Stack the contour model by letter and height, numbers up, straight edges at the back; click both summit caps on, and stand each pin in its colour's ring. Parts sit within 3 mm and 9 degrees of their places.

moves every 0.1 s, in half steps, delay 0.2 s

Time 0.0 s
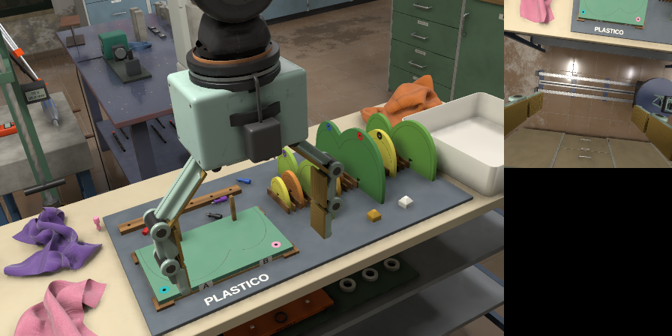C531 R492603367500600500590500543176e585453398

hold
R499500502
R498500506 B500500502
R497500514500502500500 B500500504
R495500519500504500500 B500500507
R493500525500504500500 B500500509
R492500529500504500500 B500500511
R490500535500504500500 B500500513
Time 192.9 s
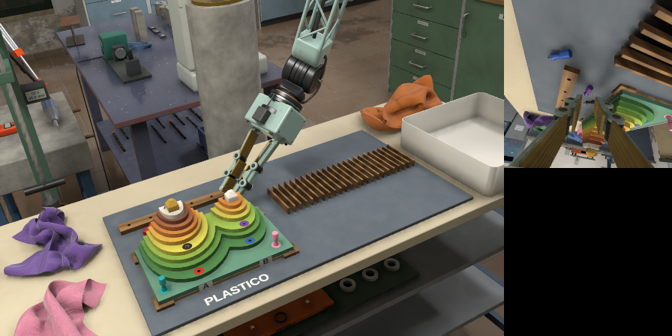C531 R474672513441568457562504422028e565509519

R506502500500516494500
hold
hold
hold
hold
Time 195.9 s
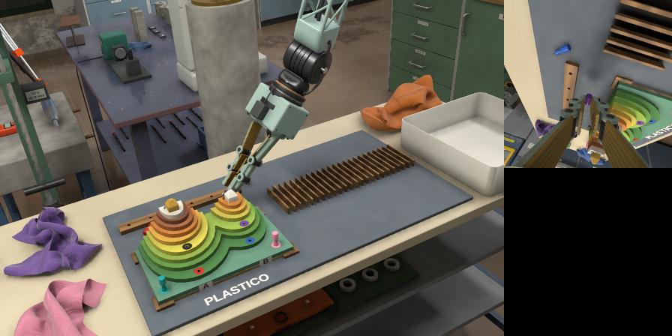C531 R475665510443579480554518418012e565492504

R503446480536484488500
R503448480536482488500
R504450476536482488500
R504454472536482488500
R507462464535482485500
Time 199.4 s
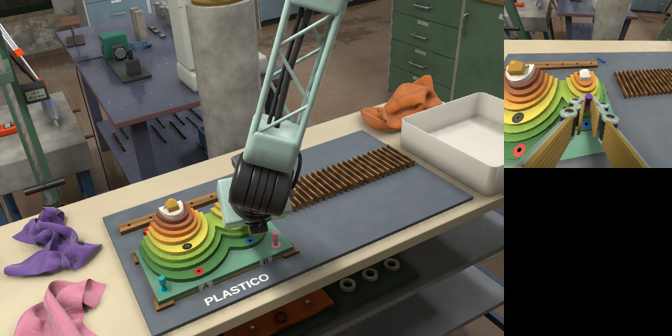C531 R482664471486569571598500520012e542497416

hold
hold
hold
R500500500500500500512
hold
hold
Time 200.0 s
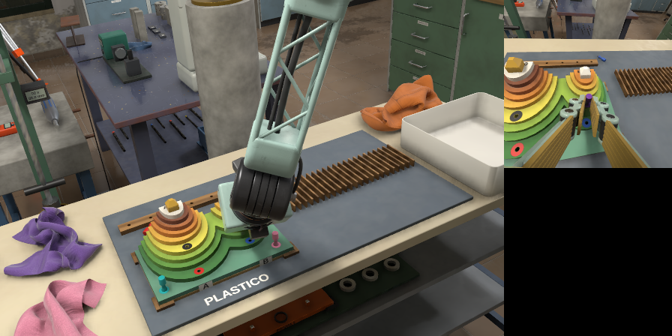C531 R482666471485569571598500520012e542499416

hold
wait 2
R500496500
R499486497
R500472500501496498504
R502456507503490499500
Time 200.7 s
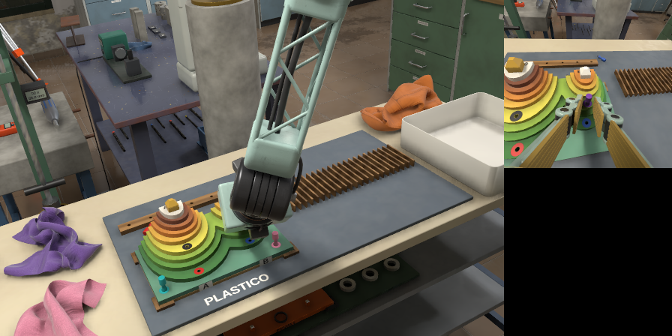C531 R482666470485569571598500520024e542499416

R503444527506482500500
R504438548508474501500
R504442565509466499500
R504448576509464499500
R503466586507464498500
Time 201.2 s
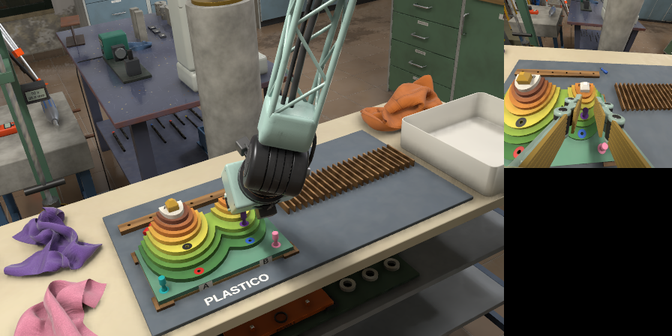C531 R482654475477567571595499532028e547489419

R501486596504464499500
R503506603503466499500
R506514606499466497500
R506524606496468499500
R505534602494468498500
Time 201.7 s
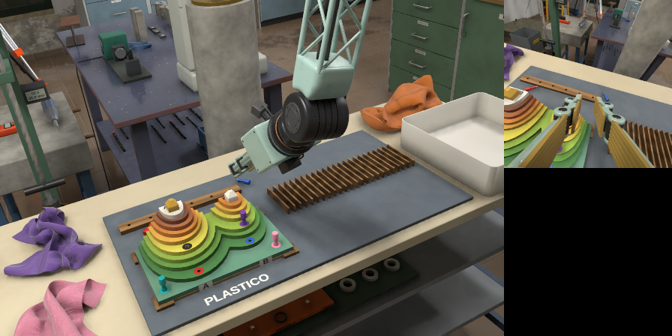C531 R483647498456564563580496560028e553480442

R505550591494466498500
R504566582492466497500
R503578573490468498500
R502582565490468498500
R501568549492474499500
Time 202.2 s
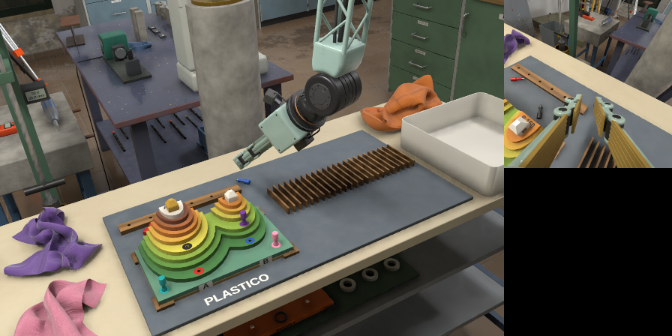C531 R484657522443568546560496580028e557485475

R501548532496484501500
R499526515497492501500
hold
R499502502
hold
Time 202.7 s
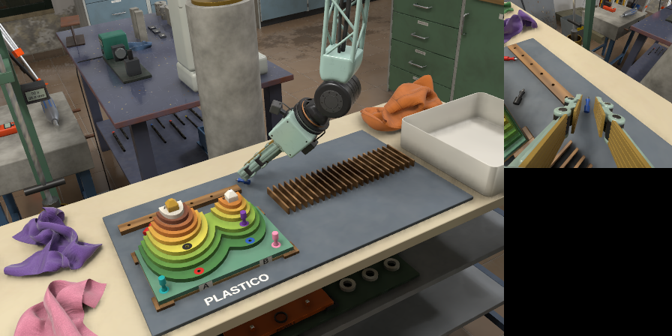C531 R484672533437571531544500590028e558497496

hold
hold
R497506501500498500500
R495516502
R492522504
